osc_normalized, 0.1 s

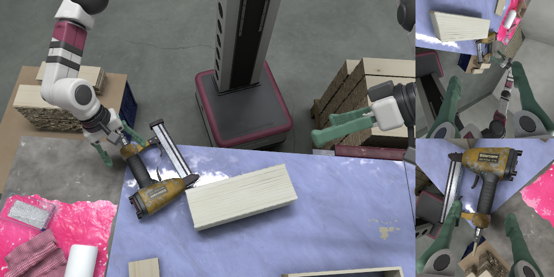R 353 -514 93, 37 24 -90, 24 -96 -16, 86. L 525 -106 345, -19 -70 -69, 39 -70 60, 100. Camera 697 -394 885, -37 12 -92, 28 96 1

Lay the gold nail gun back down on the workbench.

[-0.007, -0.003, 0.038, 0.000, 0.000, 0.000, -0.99, 0.000, 0.001, 0.000, 0.000, 0.000, 0.000, -1.00]
